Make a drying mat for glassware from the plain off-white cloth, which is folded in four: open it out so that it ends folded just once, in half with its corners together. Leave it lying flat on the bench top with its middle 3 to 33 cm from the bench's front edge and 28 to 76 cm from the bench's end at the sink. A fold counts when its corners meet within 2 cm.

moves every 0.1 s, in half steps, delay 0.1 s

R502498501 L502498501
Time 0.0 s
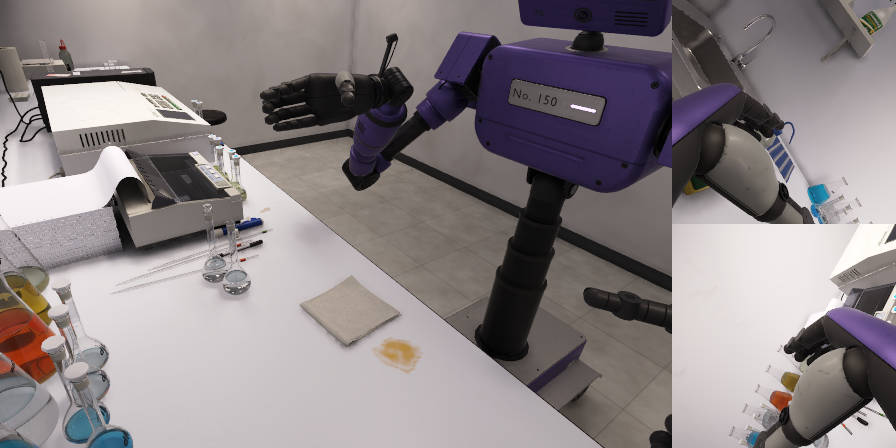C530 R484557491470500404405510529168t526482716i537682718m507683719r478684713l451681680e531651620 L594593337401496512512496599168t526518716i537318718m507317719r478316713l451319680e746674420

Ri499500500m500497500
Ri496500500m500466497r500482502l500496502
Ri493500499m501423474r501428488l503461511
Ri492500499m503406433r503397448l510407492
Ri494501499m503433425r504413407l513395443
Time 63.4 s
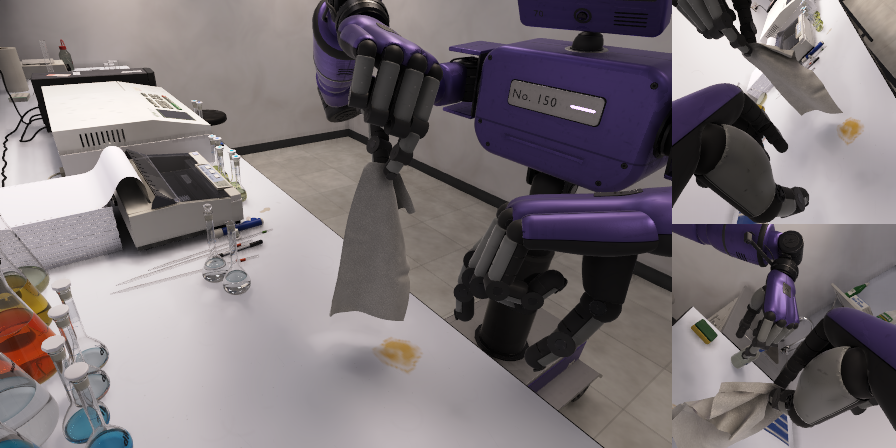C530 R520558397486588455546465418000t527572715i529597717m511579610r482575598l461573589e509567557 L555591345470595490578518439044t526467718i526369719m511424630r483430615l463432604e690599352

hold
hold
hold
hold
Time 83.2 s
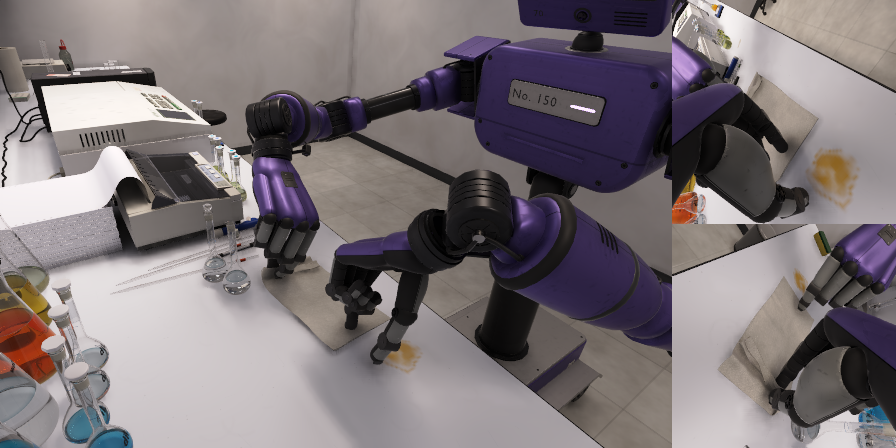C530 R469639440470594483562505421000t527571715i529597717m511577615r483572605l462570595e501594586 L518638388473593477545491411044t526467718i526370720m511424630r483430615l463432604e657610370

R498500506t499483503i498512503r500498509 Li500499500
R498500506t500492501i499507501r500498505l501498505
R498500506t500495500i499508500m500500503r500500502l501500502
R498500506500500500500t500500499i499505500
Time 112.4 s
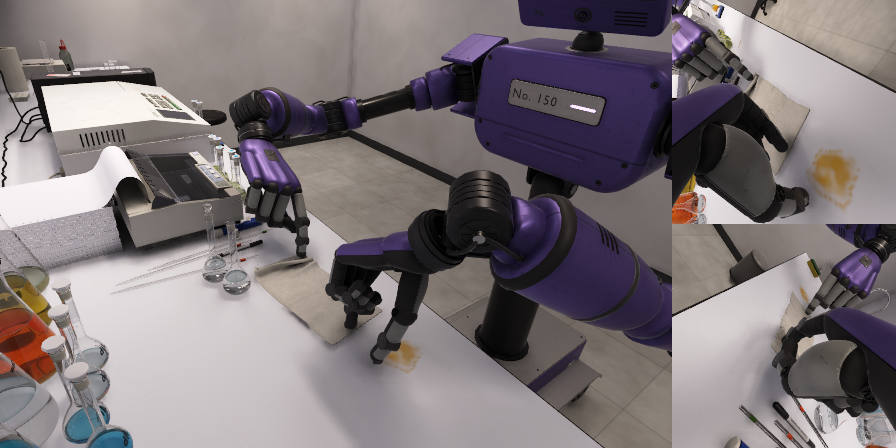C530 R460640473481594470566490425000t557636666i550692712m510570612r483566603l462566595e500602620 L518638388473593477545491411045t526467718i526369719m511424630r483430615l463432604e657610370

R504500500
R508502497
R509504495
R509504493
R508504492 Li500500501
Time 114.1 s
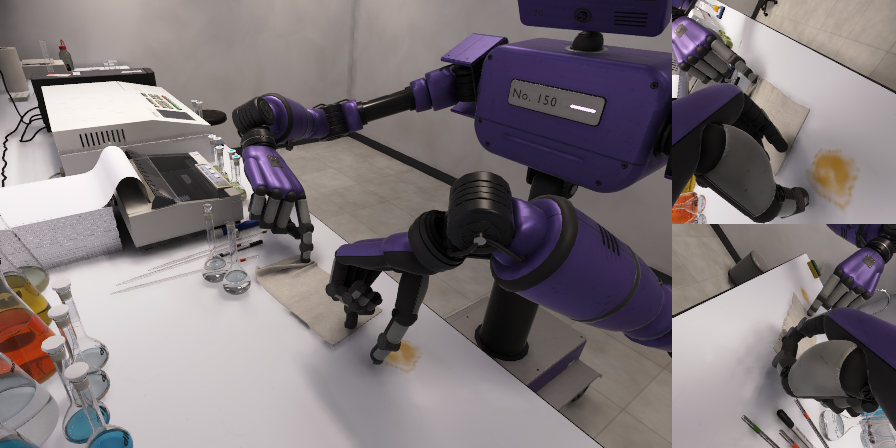C530 R463643470482593469566488425000t557636666i550693712m510570612r483566603l462566595e501604619 L518638388473594477545491411044t526467718i526369719m511424630r483430615l463432604e657610370

hold
Ri501498501
R501496503
R504486502
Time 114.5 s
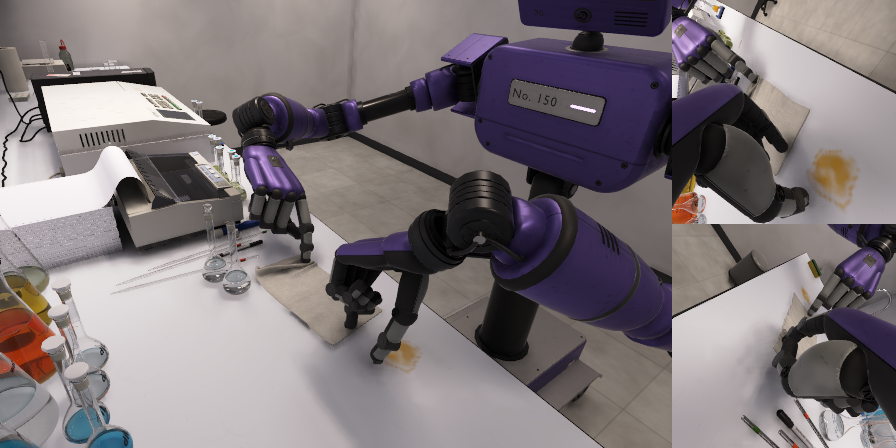C530 R463643470482593470565489425000t557636666i550693712m510570612r483566603l462566595e501604619 L518638388473594477545491411044t526467718i526369720m511424630r483430615l463432604e657610370

R505480498501502503500
R509480493
R511488489i500501500
R511500489
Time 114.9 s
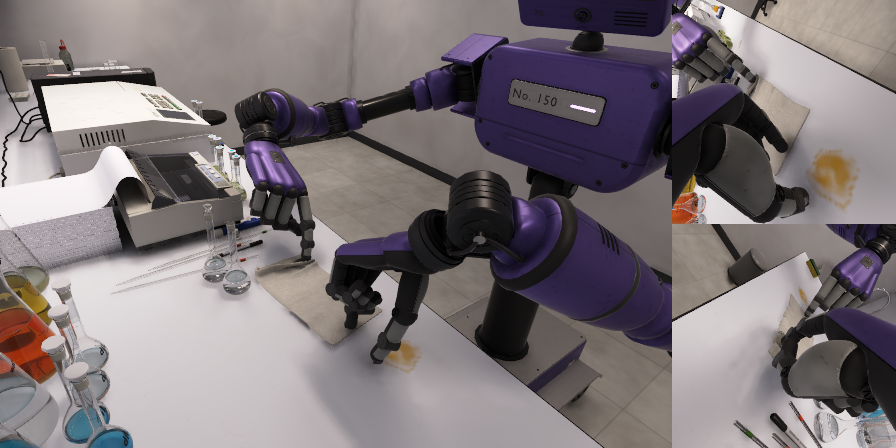C530 R464639469480593470565490425000t557636666i551691713m510570612r483566603l462566595e500603618 L518638388473594477545491411044t526467718i526369720m511424630r483430615l463432604e657610370

R509506493
R506508496
R505508498 Li500500499
R504506500
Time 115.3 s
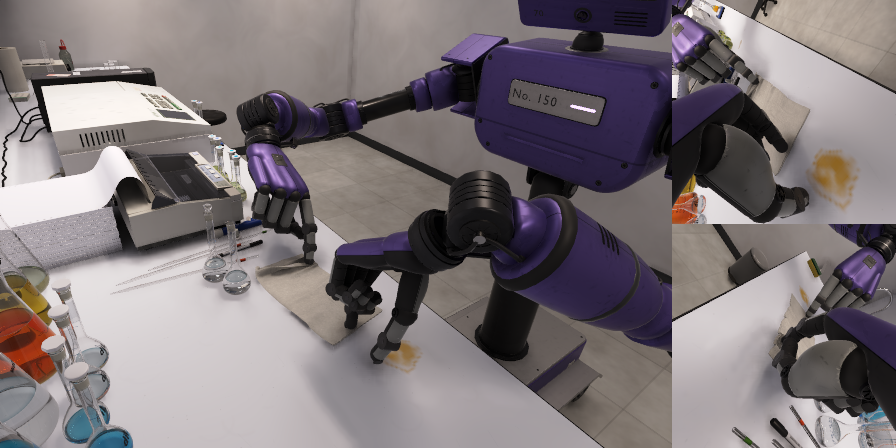C530 R465641468480593471565490425000t557636666i551692713m510570612r483566603l462566595e501603617 L518638388473594477545491411044t526467718i526369720m511424630r483430615l463432604e657610370

R501502503
R496500509
R492500514i499500499
R488500517
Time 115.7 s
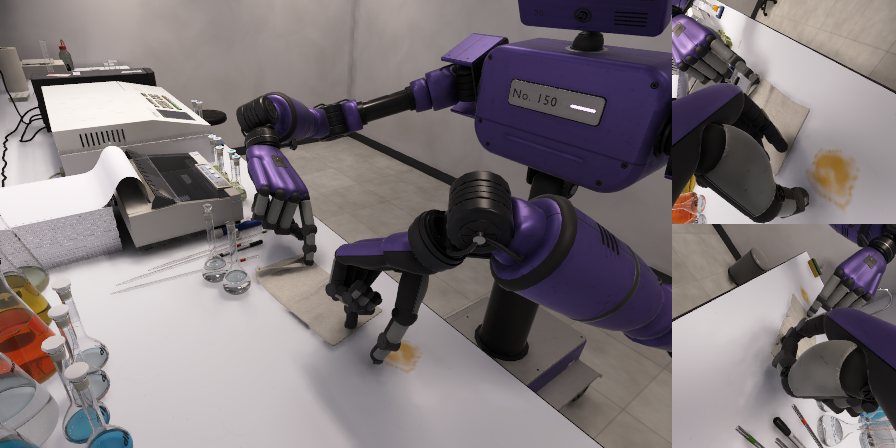C530 R465642469480593470565490425000t557636666i551693712m510570612r483566603l462566595e501604618 L518638388473594477545491411044t526467718i526369719m511424630r483430615l463432604e657610371

R486500518 Li500500501
R485500520502500501500
R485498520i500499501
R486498518
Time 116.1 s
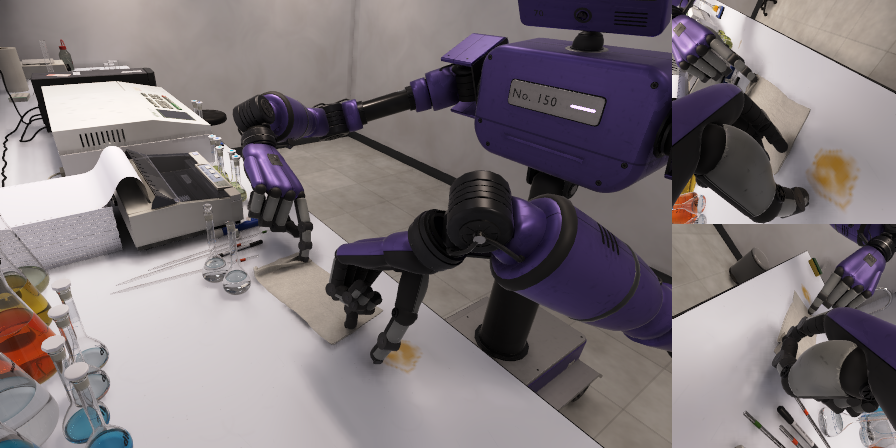C530 R462642473480593470565490425000t557636666i550693711m510570612r483566603l462566595e501604620 L518638388473594477545491411044t526467718i526369720m511424630r483430615l463432604e657610370

R486500518
R488498517
R488498517
R488498517
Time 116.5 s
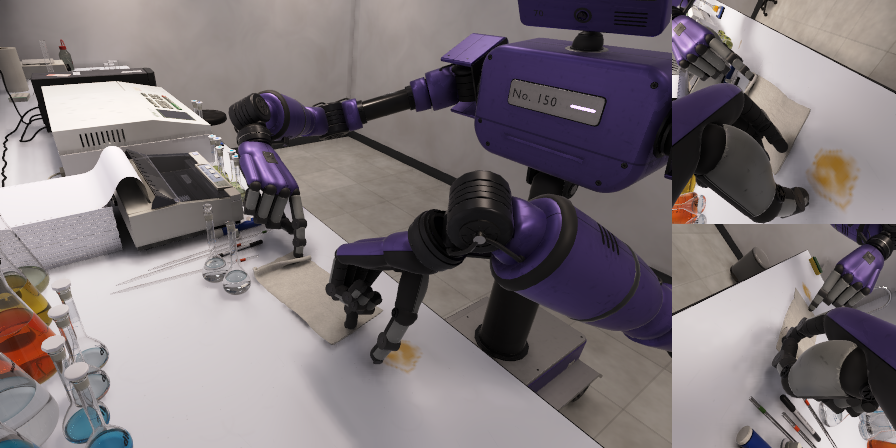C530 R458642476480593470565490425000t557636666i550692712m510570612r483566603l462566595e501604622 L518638388473594477545491411044t526467718i526369720m511424630r483430615l463432604e657610370

R488498517 Li501499500
R489498515
R493498512
hold
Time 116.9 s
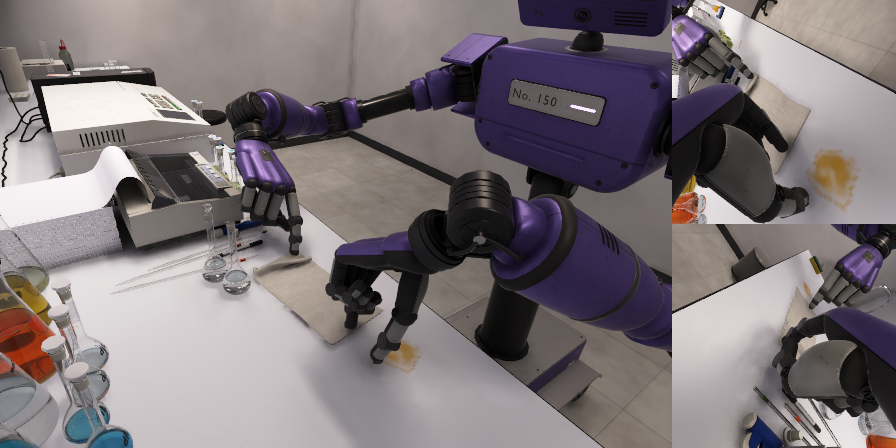C530 R455642479480594470565490425000t557636666i550692712m510570612r483566603l462566595e501603623 L518638388473594477545491411044t526467718i527369720m511424630r483430615l463432604e657610370

hold
R502498501 Li499500500
hold
R500492500
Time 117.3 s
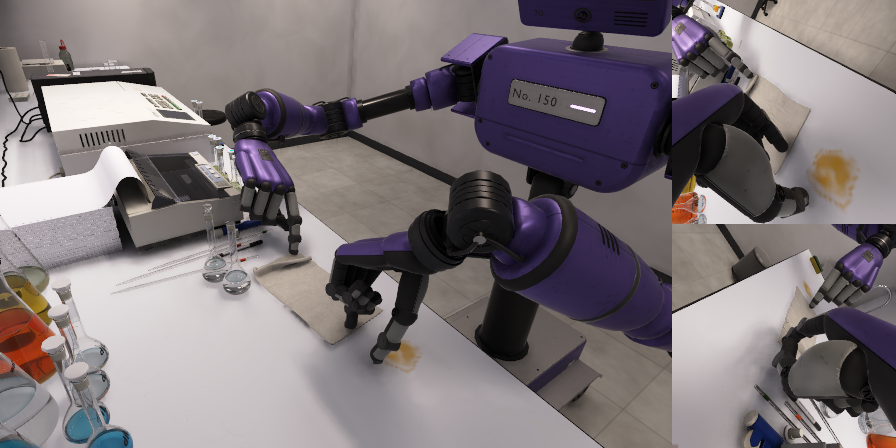C530 R455642480480594471565490425000t557636666i550692712m510570612r483566603l462566595e501603624 L518638388473594477545491411044t526467718i526369720m511424630r483430615l463432604e657610370

R501478498e495488472
R503468488e492482464
R508468475
R518480462500498500500
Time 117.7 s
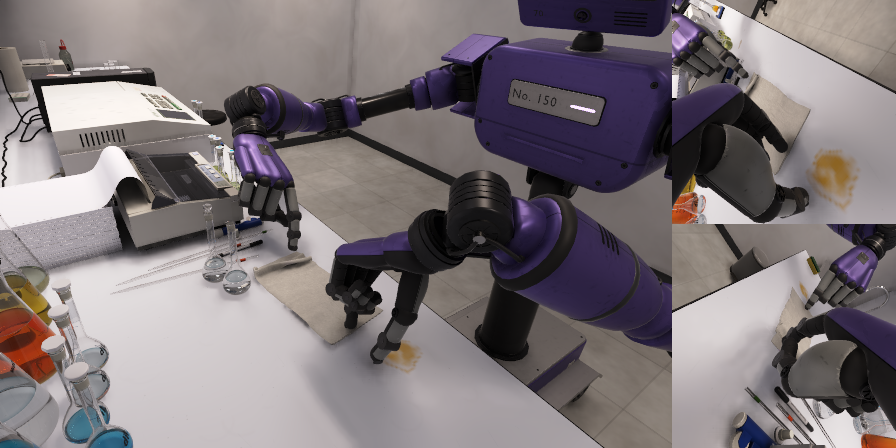C530 R455638478480594471565490425000t557636666i550692712m510570612r483566603l462566595e500601623 L518638388473594477545491411044t526467718i526369720m511424630r483430615l463432604e657610370

R524488454
R529494453
R531502457
R528510464
